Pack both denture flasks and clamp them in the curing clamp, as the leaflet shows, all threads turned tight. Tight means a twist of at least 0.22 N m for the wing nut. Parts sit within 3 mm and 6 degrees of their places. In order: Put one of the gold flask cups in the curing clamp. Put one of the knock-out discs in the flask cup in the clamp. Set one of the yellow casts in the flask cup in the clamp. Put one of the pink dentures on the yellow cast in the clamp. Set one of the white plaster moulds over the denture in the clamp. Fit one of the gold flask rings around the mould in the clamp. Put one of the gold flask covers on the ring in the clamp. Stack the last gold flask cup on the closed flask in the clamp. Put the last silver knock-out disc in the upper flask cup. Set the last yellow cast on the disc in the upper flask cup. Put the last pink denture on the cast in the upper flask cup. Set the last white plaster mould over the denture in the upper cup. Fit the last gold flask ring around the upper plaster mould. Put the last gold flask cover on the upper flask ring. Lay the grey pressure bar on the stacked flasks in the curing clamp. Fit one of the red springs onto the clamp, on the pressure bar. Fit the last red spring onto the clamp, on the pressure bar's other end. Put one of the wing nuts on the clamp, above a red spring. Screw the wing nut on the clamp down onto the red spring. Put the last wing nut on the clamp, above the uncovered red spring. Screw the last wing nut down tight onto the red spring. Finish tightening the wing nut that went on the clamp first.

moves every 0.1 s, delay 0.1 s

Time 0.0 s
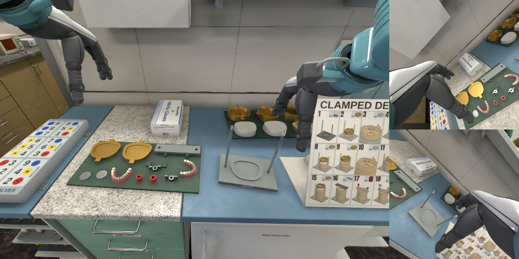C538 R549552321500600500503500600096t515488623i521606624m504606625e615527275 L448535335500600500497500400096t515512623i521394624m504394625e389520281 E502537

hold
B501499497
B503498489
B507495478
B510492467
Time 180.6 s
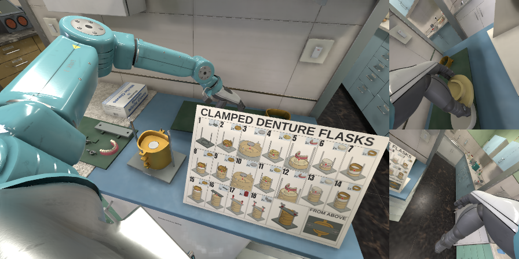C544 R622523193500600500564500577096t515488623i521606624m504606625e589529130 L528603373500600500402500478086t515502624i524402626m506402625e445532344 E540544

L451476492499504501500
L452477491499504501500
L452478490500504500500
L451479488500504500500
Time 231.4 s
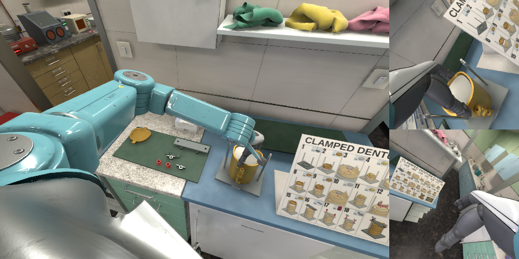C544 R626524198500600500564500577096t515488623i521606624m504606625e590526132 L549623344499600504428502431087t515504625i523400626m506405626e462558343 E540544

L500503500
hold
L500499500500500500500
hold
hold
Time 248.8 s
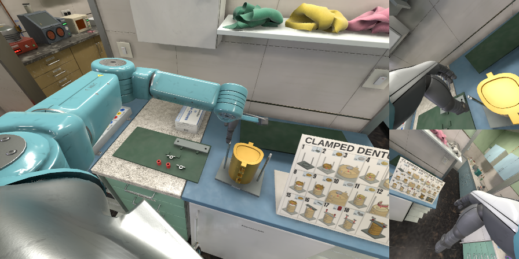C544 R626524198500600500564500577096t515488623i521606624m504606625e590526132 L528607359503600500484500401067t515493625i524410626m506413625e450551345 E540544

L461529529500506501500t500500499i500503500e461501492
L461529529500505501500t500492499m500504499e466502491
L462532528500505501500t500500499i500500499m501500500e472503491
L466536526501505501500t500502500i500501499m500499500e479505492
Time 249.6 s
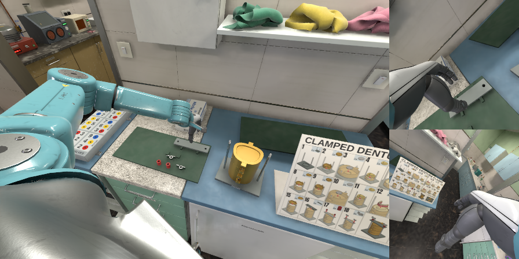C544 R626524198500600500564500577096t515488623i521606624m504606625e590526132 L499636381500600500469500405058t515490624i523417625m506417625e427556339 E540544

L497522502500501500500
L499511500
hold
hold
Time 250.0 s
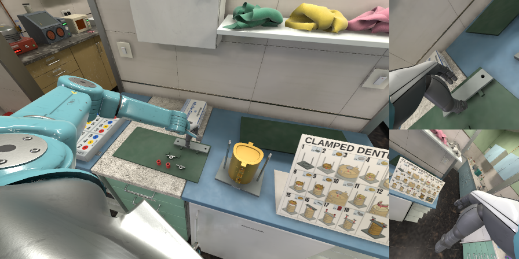C544 R626524198500600500564500577096t515488623i521606624m504606625e590526132 L496646383499600500467499406058t515490624i523417626m506417625e429560339 E540544

L501500500
hold
hold
hold
L501508501
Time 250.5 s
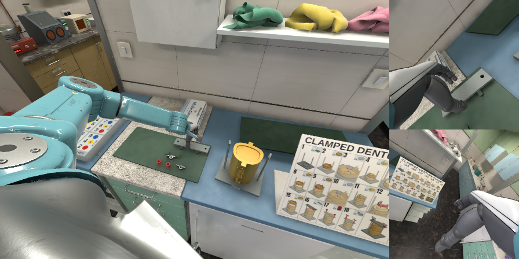C544 R626524198500600500564500577096t515488623i521606624m504606625e590526132 L496647383500600500467500406058t515490624i523417626m506417625e429560339 E540544

L501516501501501500500
L501518500
L500515500
L500508500
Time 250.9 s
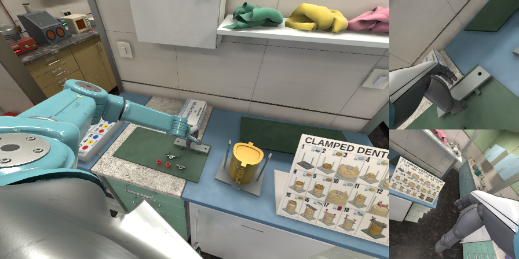C544 R626524198500600500564500577096t515488623i521606624m504606625e590526132 L497652383499600500466500406058t515490624i523417626m506417625e431563338 E540544

hold
hold
Lt500496500i500502500m500503500
Lt500494500i500505500m500505500
L500500500
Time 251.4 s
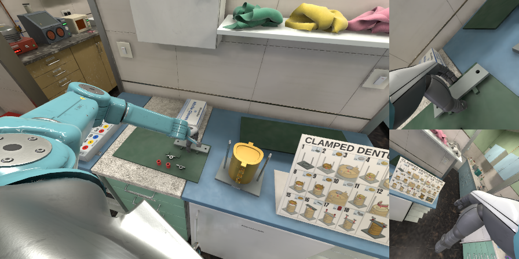C544 R626524198500600500564500577096t515488623i521606624m504606625e590526132 L497654383500600501466500406055t515488624i523418626m506418625e432564338 E540544

Lt500495500i500505500m500505500
Lt500496500i500505500m500505500
Li500505500m500505500
Lt500497500i500505500m500505500
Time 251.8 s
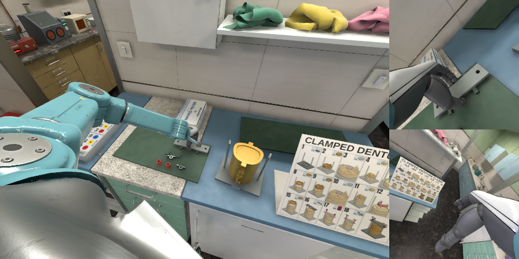C544 R626524198500600500564500577096t515488623i521606624m504606625e590526132 L497654383500600501466500406043t515482624i523424626m506425625e432564338 E540544

Lt500496500i500506500m500505500
Li500506500m500505500
Lt500496499i500503499m500502499
Lt501484497i499507498m500506498
Lt502473493i499512497m500511496
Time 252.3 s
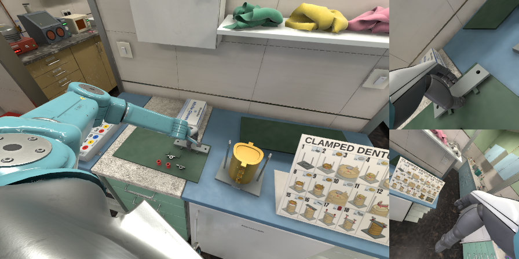C544 R626524198500600500564500577096t515488623i521606624m504606625e590526132 L497654383500600500466500406036t515480624i523429625m506429625e432564338 E540544

Lt503470491i499514496m500513495
Lt503470491i499516496m500514495
Li498516496m499515495
hold
hold
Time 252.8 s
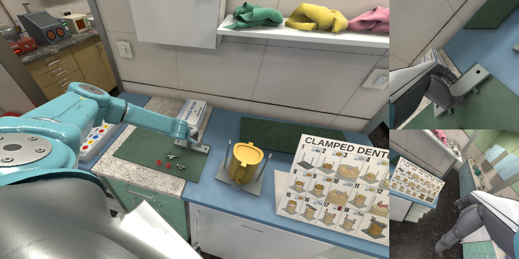C544 R626524198500600500564500577096t515488623i521606624m504606625e590526132 L497654383500600501466500406034t515479624i524430625m506429625e432564338 E540544

L500495500
L500489500e497491502
L500478501
L500469500
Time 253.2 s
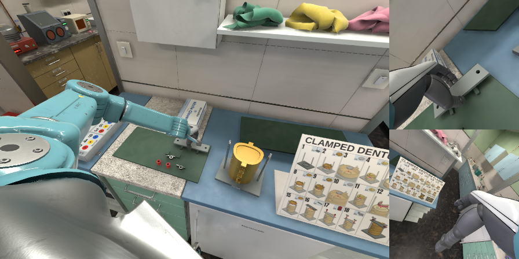C544 R626523198500600500564500577096t515488623i521606624m504606625e590526132 L497651383500600501466500406034t516479624i523430625m506430625e432563338 E540544

L501458500500501500500
L501451500
L503447498500502500500
L508447494
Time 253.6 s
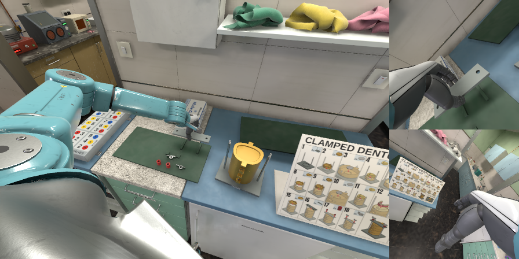C544 R626523198500600500564500577096t515488623i521606624m504606625e590526132 L497633383500600501465501406034t516479624i523430625m506430625e426555338 E540544

L516449488499502500500e499482502
L524454483499503500500
L532464477500503500500
L538473472500502500500
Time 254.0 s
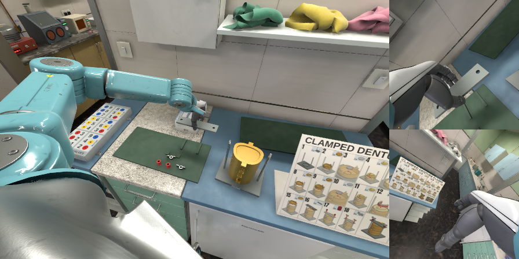C544 R626524198500600500564500577096t515488623i521606624m504606625e590526132 L505613377500600500462500408034t516479624i523430625m506430625e424548339 E540544

L542480470500502500500
L543484469500502500500e536499511
L544487468500502500500e540498510
L544488468500502500500e543498508
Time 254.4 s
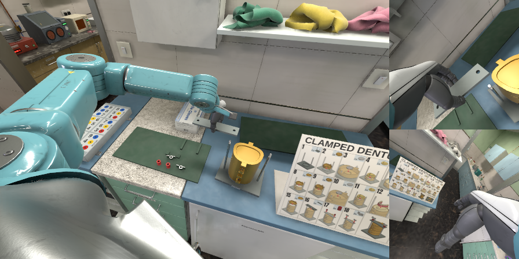C544 R626524198500600500564500577096t515488623i521606624m504606625e590526132 L522606364500600501459500409034t516479624i523430625m506430625e437548343 E540544

L544490468500502500500e546500505
L543492469500502499500e546500502
L539501471499502499500e543503499
L533510476e537507497
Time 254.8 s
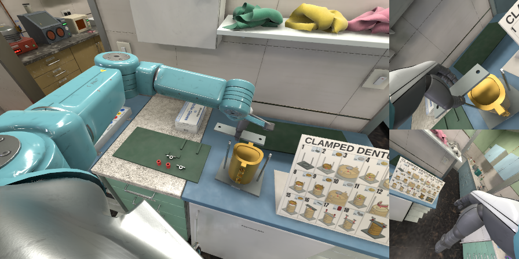C544 R626524198500600500564500577096t515488623i521606624m504606625e590526132 L540603351500600501456501410034t516479624i523430625m506430625e456548345 E540544

L520515485500501500500
L508514493
L501508499
hold
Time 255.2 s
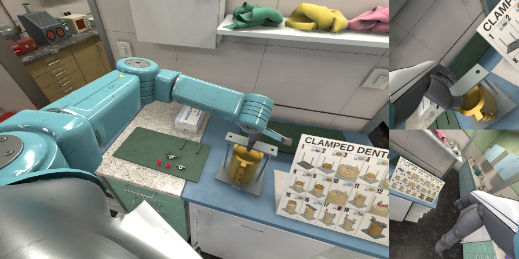C544 R626524198500600500564500577096t515488623i521606624m504606625e590526132 L548608345500600500456500410034t516479624i523430625m506430625e466551344 E540544

L500499500
hold
hold
hold
hold
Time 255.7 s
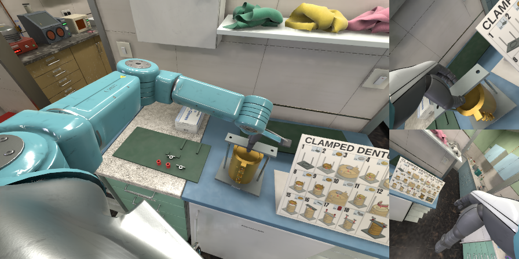C544 R626524198500600500564500577096t515488623i521606624m504606625e590526132 L548609345500600500456500410034t516479624i523430625m506430625e466551344 E540544

L500499500
L500501499500500501500
L500503499
L501504499
L501504500
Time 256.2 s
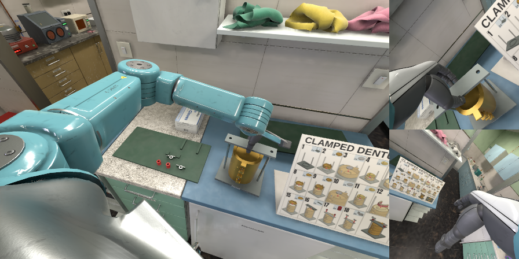C544 R626524198500600500564500577096t515488623i521606624m504606625e590526132 L548610345499600500456500410034t516479624i523430625m506430625e467552344 E540544

L500504500
L499504500
L500505500
L500505500
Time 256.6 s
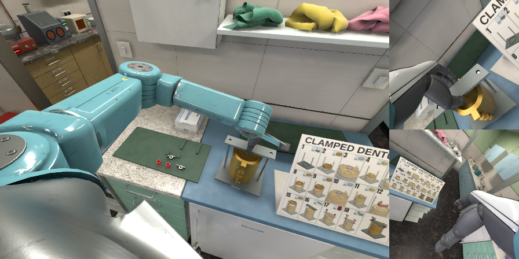C544 R626524198500600500564500577096t515488623i521606624m504606625e590526132 L548612345499600500455500410034t516479624i523430625m506430625e467553344 E540544

L500505499
L500504499
L500504500t502470490m500513495
L500504500
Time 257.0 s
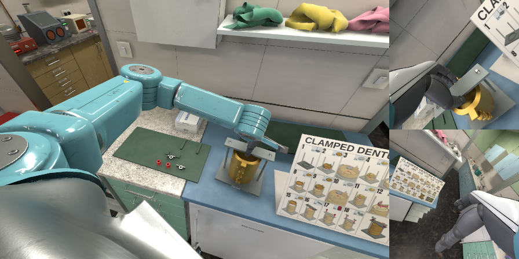C544 R626524198500600500564500577096t515488623i521606624m504606625e590526132 L548615345499600500456500410034t516479624i523430625m506430625e467554343 E540544

L500505500
L500505500
L500505500
L500504500
